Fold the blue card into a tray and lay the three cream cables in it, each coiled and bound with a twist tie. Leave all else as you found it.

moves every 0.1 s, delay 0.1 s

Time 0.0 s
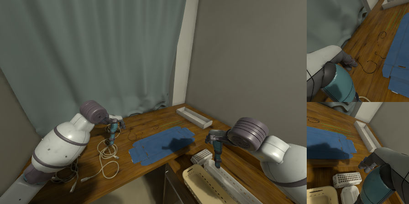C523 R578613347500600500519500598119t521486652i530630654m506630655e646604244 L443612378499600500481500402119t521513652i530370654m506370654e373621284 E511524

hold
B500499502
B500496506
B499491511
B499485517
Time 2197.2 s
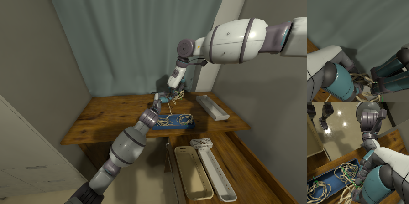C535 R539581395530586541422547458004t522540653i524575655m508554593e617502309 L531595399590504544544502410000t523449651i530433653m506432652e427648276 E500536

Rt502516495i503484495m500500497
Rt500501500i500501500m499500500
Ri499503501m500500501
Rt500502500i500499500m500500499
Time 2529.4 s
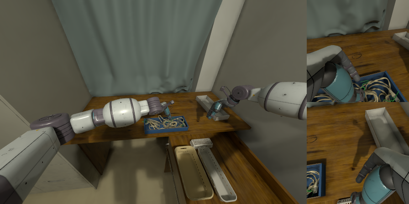C535 R601628387448582475532546583013t521534653i523581655m508554593e658539273 L530635394550587501506498400011t521464653i523420655m509446593e398585320 E500536

L498500502
L501500500500501499500e499497500
hold
hold
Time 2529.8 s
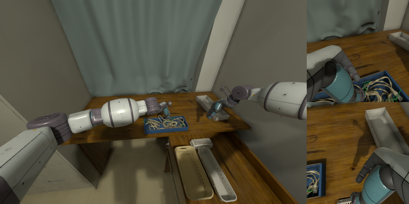C535 R601628387448582475532546583013t521534653i523581655m508554593e658539273 L529636395550587500501500400011t521464653i523420655m509446593e396584320 E500536

R492501502 L482499503
R484500504 L465496508
R479499504500499500500 L455494511e469488487
R479499504 L455495510e470487487
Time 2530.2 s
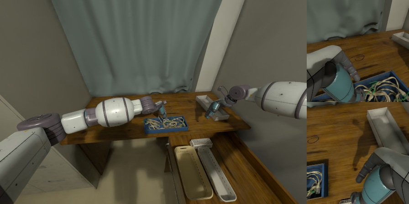C535 R598628387448582475532546583013t521534653i523581655m508554593e656539275 L522635396550587500501500400011t521464653i523420655m509446593e391582318 E500536

R481500504 L456495510e471488486
R483500505 L458497510e473489486
R482499505 L458495510e475488486
R479500505t501498500i500502500 L459496510e477489486
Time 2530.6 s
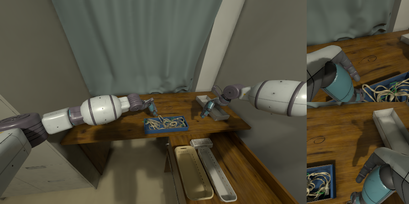C535 R591628389448582474532546583013t521534653i523581655m508554593e655538279 L504633400550586500501500400011t521464653i523420655m509446593e379577312 E500536

R469502505500500495500 L469498508e484493489
R458503507501500490500 L481502505e491497494
R451503509501500488500e472483535 L487504504e494499496
R451505508501500488500e468484538 L487505504e495500496
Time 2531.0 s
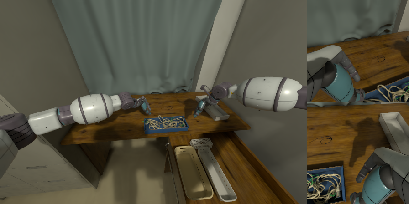C535 R576629392455586475535542583016t522533653i523583655m508554593e649536287 L490632404550586500501500400011t521464653i523420655m509446593e372574308 E500536

R451502508501500488500e464484538 L488504504e495499496
R451503507501500488500 L488504504
R452504507501500487500 L488504503
R452504508501500487500 L488503504
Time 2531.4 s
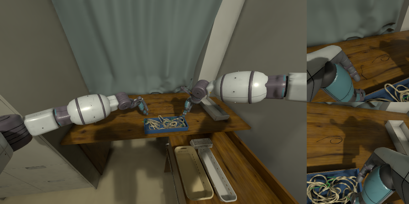C535 R558630395468592476541536584016t522532653i523583655m508554593e635529303 L486634405550586500501500400011t521464653i523420655m509446593e370574306 E500536

R451504508501500488500e450489536 L487503504
R454504507501500489500 L488503504
R471502504501500493500 L493502502
R490501502
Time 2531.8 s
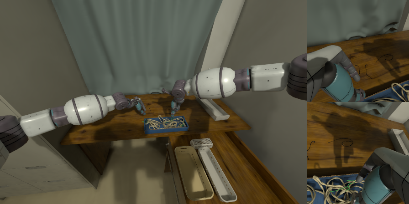C535 R537632398486596477547527584016t522532653i523583655m508554593e615526318 L480635407550586500501500400011t521464653i523420655m509446593e368573304 E500536

R502500500
hold
L500500500
hold
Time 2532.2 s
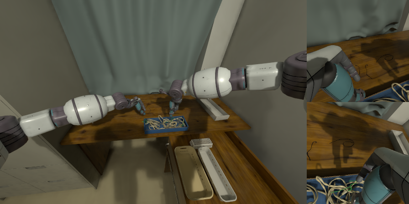C535 R536632399487597478548526584016t522532653i523583655m508554593e611525320 L480635407550587500501500400011t521464653i523420655m509446593e367573304 E500536

R491501502503502497500t500499500i500501500
R478501504507507494500 L500500500
R468502505510510492500
R464503506511512491500
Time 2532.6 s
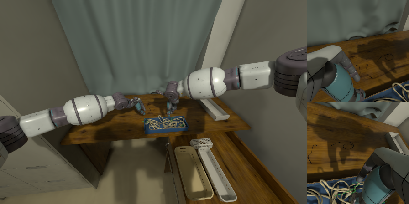C535 R533633400489598482552520583017t522532653i523584655m508554593e607525322 L480635407550587500501500400011t521464653i523420655m509446593e367573304 E500536

R465504506511511491500
R468504506510510492500
R475506505509508493500e457502514
R481508504507507494500
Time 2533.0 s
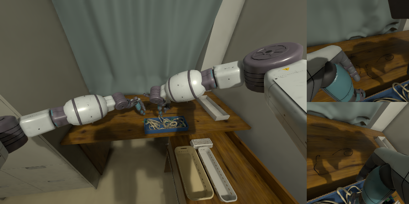C535 R520634403500600498566502575017t522532653i523584655m508554593e589525330 L480635407550586500501500400011t521464653i523420655m509446593e368573304 E500536

R486509503505505496500
R490511501503503498500
R495512500
R499513500
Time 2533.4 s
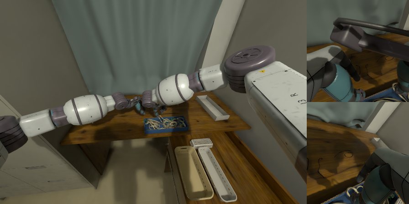C535 R513638405506600506572492569017t522532653i523584655m508554593e577528333 L480635407550586500501500400011t521464653i523420655m509446593e368573304 E500536

R500513501
R500514500
R500511500
R500505500
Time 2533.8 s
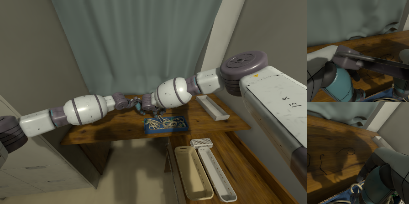C535 R513644405506600506572492569017t522532653i523584655m508554593e575531334 L480635407550587500501500400011t521464653i523420655m509446593e367573304 E500536

hold
hold
hold
R500499500t500501500i500499500 L487496499
R500497500t500504500i500496500 L474492498e484490488
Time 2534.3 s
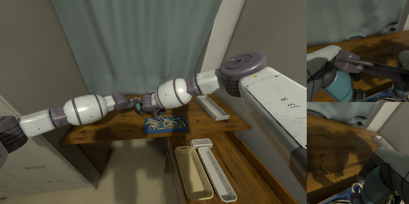C535 R513644405506600506572492569017t522532653i523584655m508554593e575532334 L480635407550586500501500400011t521464653i523420655m509446593e367573304 E500536

R500496500 L466489498e480487484
R499496499t500501500i500499500 L468490496e482488484
R500496500t500504499i500496499m500500499 L468490497500500500500e483489484
R500496500t499500500i500499500 L471490498e484490485
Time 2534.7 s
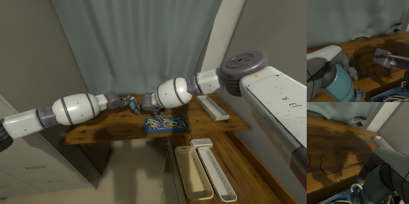C535 R513643405506600506572492569012t522535653i523581655m508554593e575531334 L470632406550587500501500400011t521464653i523420655m509446593e360569298 E500536

L482494499
Rt500507499i501493499m500500498
Rt501516496i502484496m500499496
Rt500501501i500499501m500500501
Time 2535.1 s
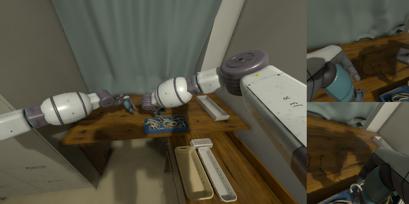C535 R513643405506600506572492569011t521536653i523580655m508554592e575531334 L460629405550586500501500400011t521464653i523420655m509446593e356567294 E500536

Rt500499502i500502502
R500500500t499497502i499503502 L499500500
Rt500503500i500496500
Rt500506500i500495500
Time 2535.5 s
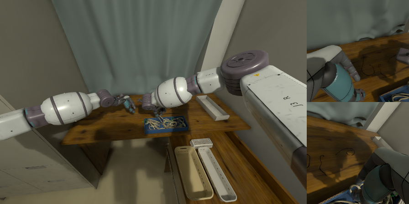C535 R513642405506600506572492569003t521541653i524575655m508554593e575531334 L460629405550587500501500400011t521464653i523420655m509446593e356567294 E500536

Ri500495500
Rt500504500i501495500
Rt500505500i501494500
Rt500505500i501494500
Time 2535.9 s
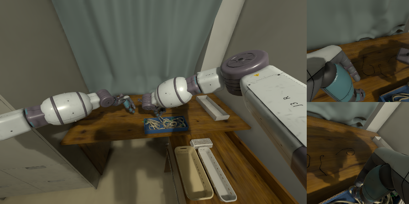C535 R513642405506600506572492569000t521546654i524570655m508554593e575531334 L460629405550587500501500400011t521464653i523420655m509446593e356567294 E500536

Rt500506500i501493499
Rt500506499i500496499
Rt501512496i502488496m500500498
Rt502521493i504480493m500499496
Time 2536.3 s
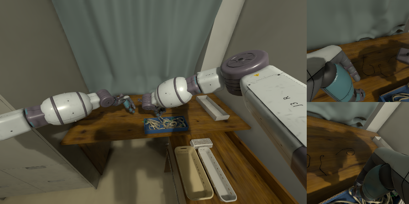C535 R513642405506600506572492569000t521547655i525568656m508554593e575531334 L460629405550587500501500400011t521464653i523420655m509446593e356567294 E500536

Rt503526490i505473489
Rm500500496
Rm500500496
Rm500500496
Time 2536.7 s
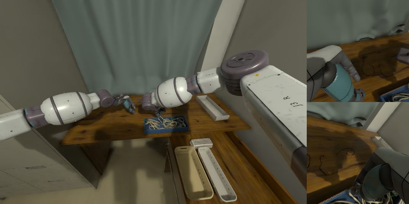C535 R513642405506600506572492569000t522548654i525566656m508554589e575531334 L460629405550587500501500400011t521464653i523420655m509446593e356567294 E500536

Rm500500496
Rm500500496
Rm500500496
Rm500500496
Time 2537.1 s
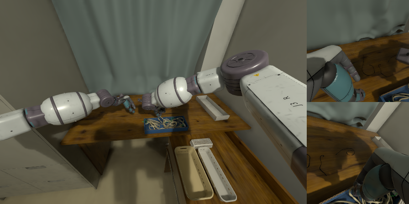C535 R513642405506600506572492569000t522548654i525566656m508554583e575531334 L460629405550587500501500400011t521464653i523420655m509446593e356567294 E500536

Rm500501497
hold
Rm500502499
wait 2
R501501498500493500500
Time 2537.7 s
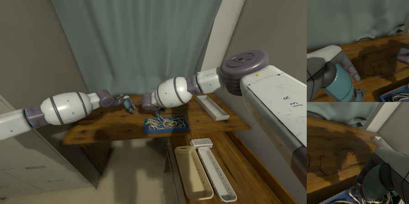C535 R513642405506600506572492569000t522548654i525566656m508556579e575531334 L460629405550587500501500400011t521464653i523420655m509446593e356567294 E500536

R502501496500486500500
R503502494500482500500e524500494
R503502494500481500500e530507493
R503503494500481500500e529506493
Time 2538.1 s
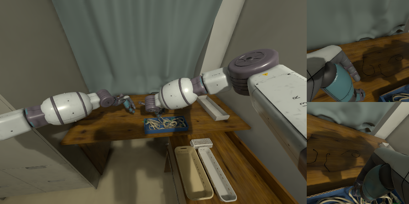C535 R513643403505600507557491582000t522548654i525566656m508556579e581530333 L460629406550586500501500400011t521464653i523420655m509446593e356567294 E500536

R503503494500482501500
R502501495500482501500
R502501495500482501500
R503503495500482501500
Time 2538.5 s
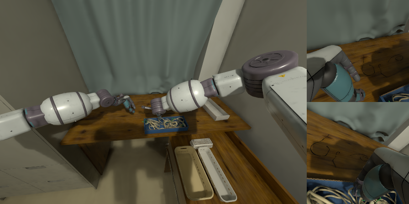C535 R514643401504600508536491593000t522548654i525566656m508556579e591530330 L460629405550587500501500400011t521464653i523420655m509446593e356567294 E500536

R503504495500482501500e525506491
R504505495500482500500e529513489
R504506495500482500500e527511489
R504506496500482501500e523506490
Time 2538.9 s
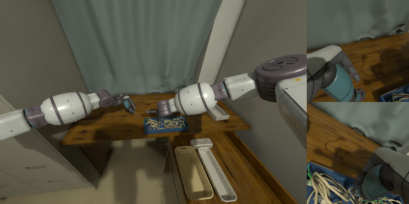C535 R515645399502600509511491599000t522548654i525566656m508556579e600532327 L460629405550587500501500400011t521464653i523420655m509446593e356567294 E500536

R504507496500482501500e523509490
R503508495500482501500e525516488
R504507496500482501500e526519487
R505508496500482501500e524519487
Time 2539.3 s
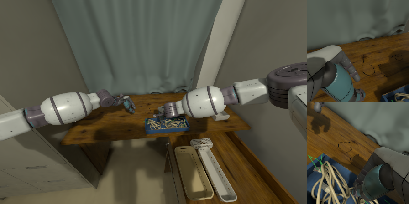C535 R516647397499600509485491598000t522548654i525566656m508556579e610536322 L460629405550587500501500400011t521464653i523420655m509446593e356567294 E500536

R505511496499482501500e521518488
R504509497500482501500e518514489
R504509497500483501500e514511491
R503508498500489500500e508508495
